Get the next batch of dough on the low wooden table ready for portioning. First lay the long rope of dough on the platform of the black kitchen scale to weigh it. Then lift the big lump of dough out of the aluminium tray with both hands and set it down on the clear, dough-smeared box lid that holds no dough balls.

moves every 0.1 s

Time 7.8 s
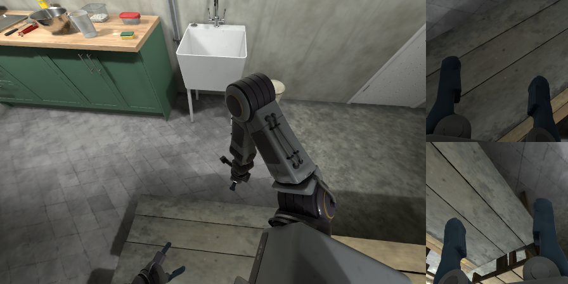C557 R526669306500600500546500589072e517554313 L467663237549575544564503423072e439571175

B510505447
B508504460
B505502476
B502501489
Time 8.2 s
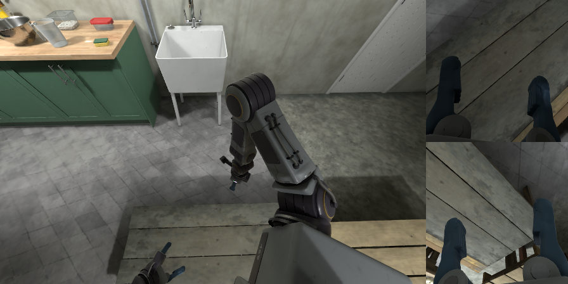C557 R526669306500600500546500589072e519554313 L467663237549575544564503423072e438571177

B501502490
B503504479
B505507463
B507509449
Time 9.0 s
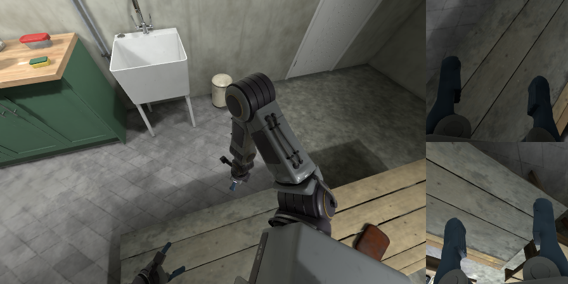C557 R526669306500600500546500589072e519554314 L467663237549575544564503423072e438571177

B510513427
B509512433
B507510442
B506508454
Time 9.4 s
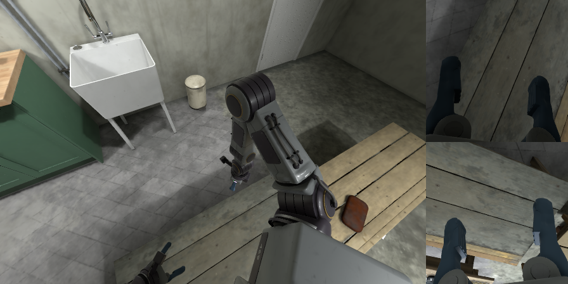C557 R526669306500600500546500589072e518554314 L467663237549575544564503423072e439571176

B504506467
B502503482
B501502491
B500503487
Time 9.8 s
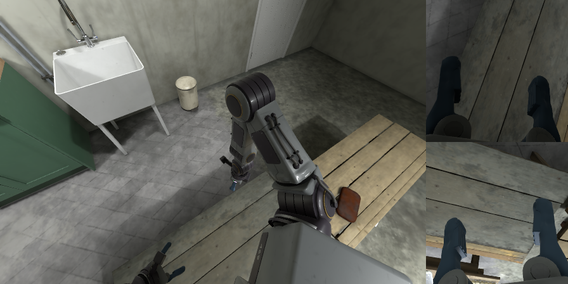C557 R526669306500600500546500589072e519554314 L467663237549575544564503423072e438571177

B500506472
B501509457
B502512444
B502514435
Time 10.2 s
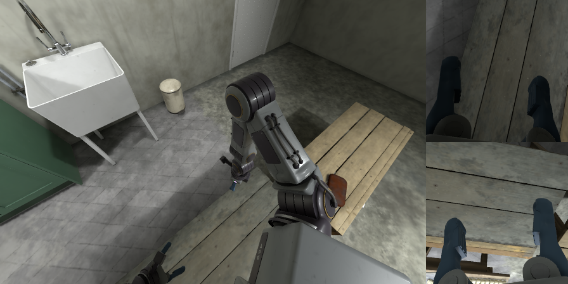C557 R526669306500600500546500589072e519554314 L467663237549575544564503423072e437571177

B502516428
B502516425
B502516425
B502515429
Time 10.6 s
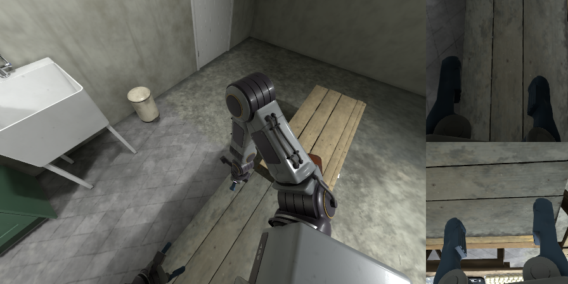C557 R526669306500600500546500589072e519554314 L467663237549575544564503423072e438571177

B502514436
B501512446
B501509458
B500505472
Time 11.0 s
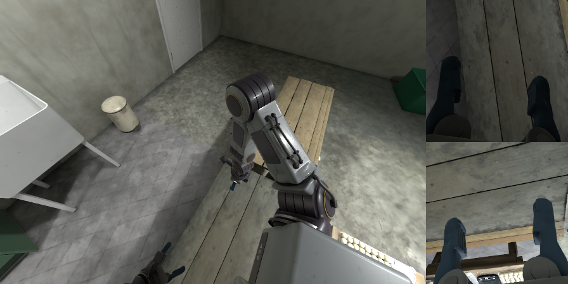C557 R526669306500600500546500589072e518554314 L467663236549575544564503423072e438571176

B500501487
hold
hold
hold
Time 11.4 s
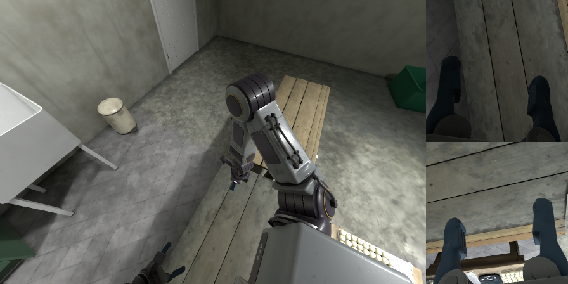C557 R526669306500600500546500589072e519554314 L467663237549575544564503423072e437571177

hold
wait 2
B500500502
B500500506
B500500510
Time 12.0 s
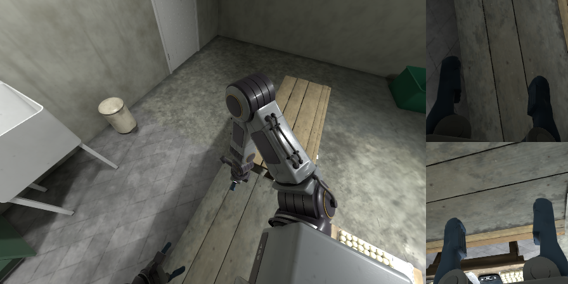C557 R526669306500600500546500589072e519554314 L467663237549575544564503423072e437571177

B500500515
B500500520
B500500524
B500500528
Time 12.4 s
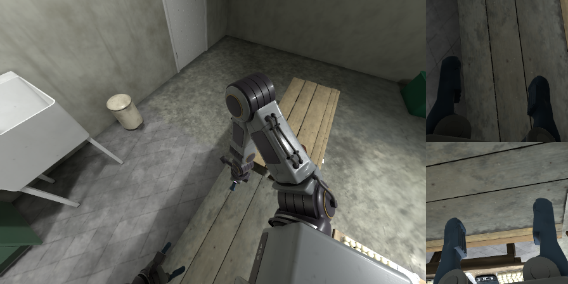C557 R526669306500600500546500589072e519554314 L467663237549575544564503423072e437571177

B500500532
B500500537
B500500541
B500500546
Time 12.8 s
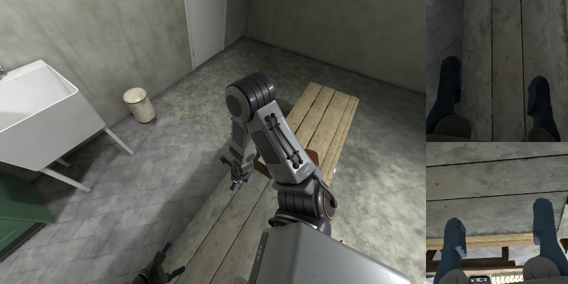C557 R526669306500600500546500589072e519554314 L467663237549575544564503423072e437571177

B500500549
B500500553
B500500556
B500500560
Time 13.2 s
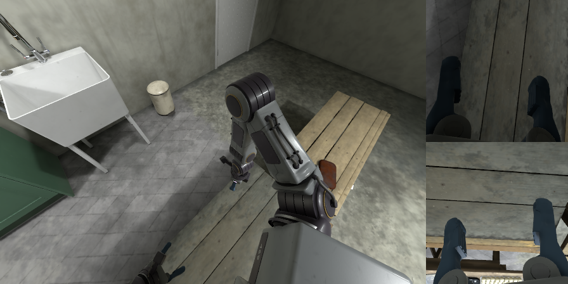C557 R526669306500600500546500589072e517554313 L467663237549575544564503423072e438571175

B500500564
B500501567
B499501570
B499500572
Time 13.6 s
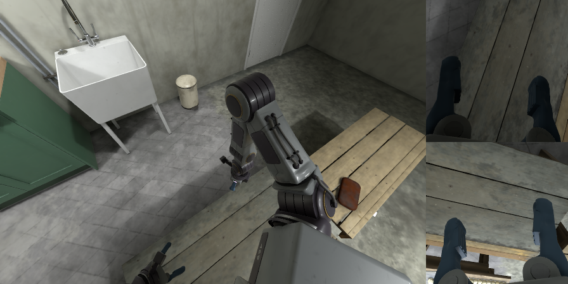C557 R526669306500600500546500589072e516554313 L467663237549575544564503423072e439571174

B500500575
B500500578
B500500580
B500500582
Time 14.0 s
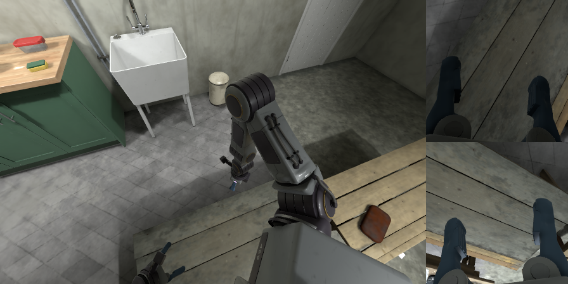C557 R526669306500600500546500589072e516554313 L467663237549575544564503423072e439571174

B500500584
B499500585
B499501587
B500501588
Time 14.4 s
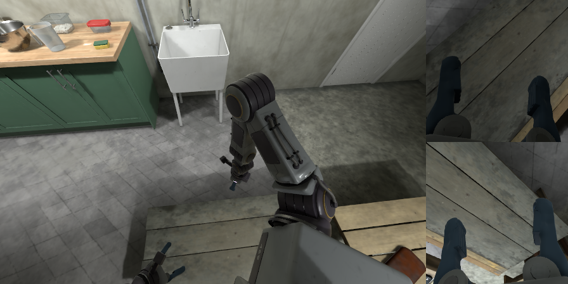C557 R526669306500600500546500589072e519554313 L467663237549575544564503423072e437571177

B500500589
B500500589
B500500590
B500501591
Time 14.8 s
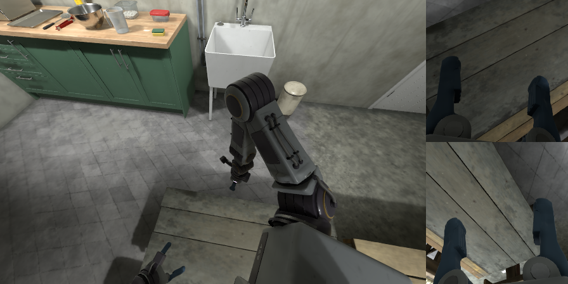C557 R526669306500600500546500589072e519554313 L467663237549575544564503423072e437571177

B500501591
B500500590
B500500589
B500500589
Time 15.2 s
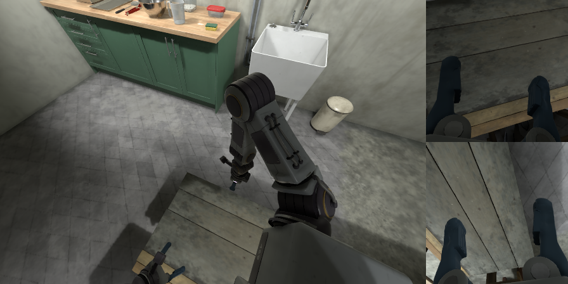C557 R526669306500600500546500589072e519554313 L467663237549575544564503423072e437571177

B500500588
B499500587
B499500586
B500500584
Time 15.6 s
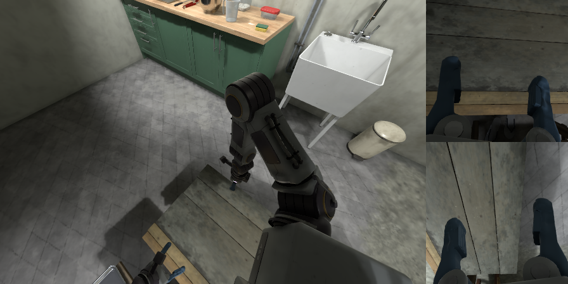C557 R526669306500600500546500589072e519554314 L467663237549575544564503423072e437571177

B500500582
B500500580
B500500578
B500500576
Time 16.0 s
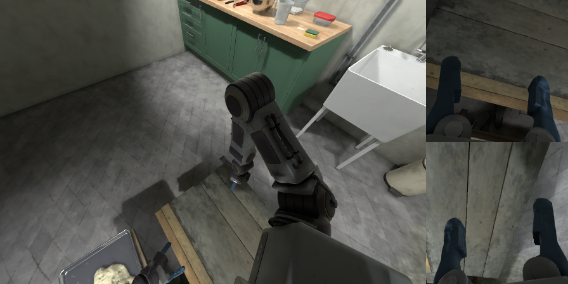C557 R526669306500600500546500589072e519554314 L467663236549575544564503423072e437571177

B500500573
B500500570
B500501567
B500501564
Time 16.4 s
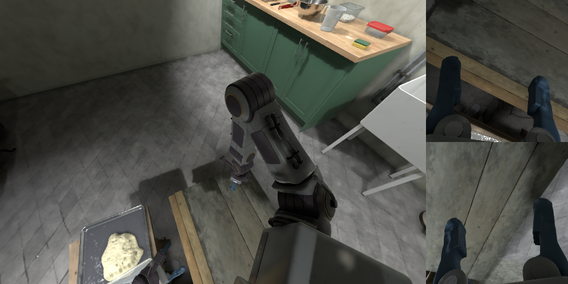C557 R526669306500600500546500589072e516554313 L467663237549575544564503423072e438571175

B500500560
B499500557
B499500553
B500500549
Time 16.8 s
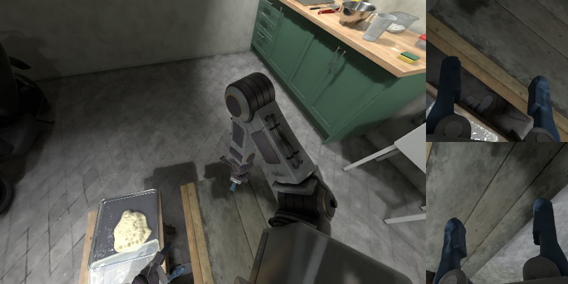C557 R526669306500600500546500589072e519554313 L467663237549575544564503423072e437571177

B500500545
B500500542
B500500538
B500500533
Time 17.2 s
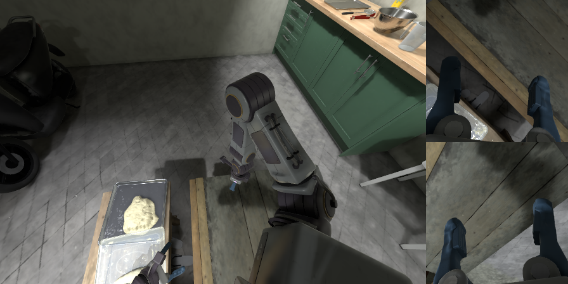C557 R526669306500600500546500589072e519554314 L467663236549575544564503423072e437571177

B500500528
B500500524
B500500520
B500500516
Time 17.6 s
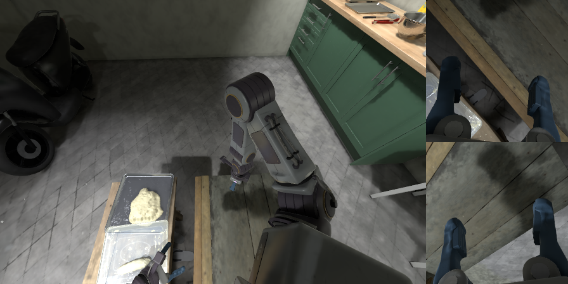C557 R526669306500600500546500589072e519554314 L467663237549575544564503423072e437571177

B500500511
B500500506
hold
hold
hold
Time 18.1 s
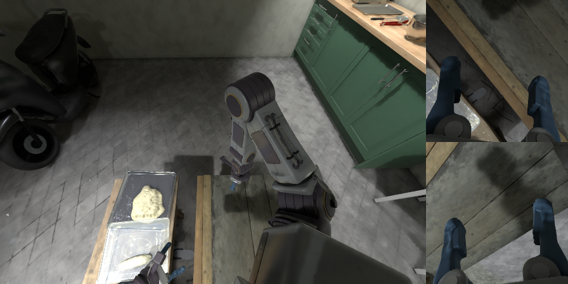C557 R526669306500600500546500589072e519554314 L467663237549575544564503423072e437571177

B500500493
B501499482
B501499474
B500499480
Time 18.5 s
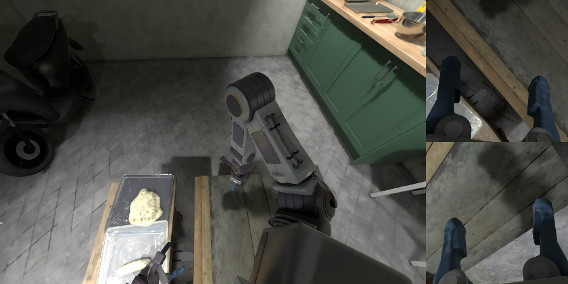C557 R526669306500600500546500589072e519554314 L467663237549575544564503423072e437571177

hold
hold
hold
hold
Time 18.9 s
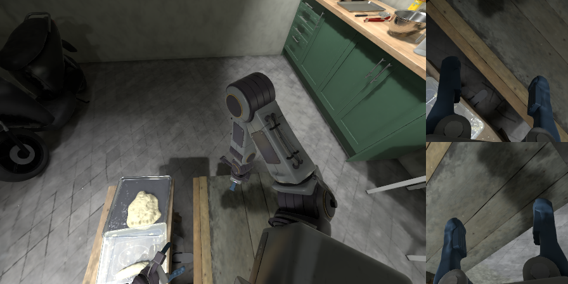C557 R526669306500600500546500589072e519554314 L467663236549575544564503423072e438571177

hold
hold
hold
L494501499499493499500
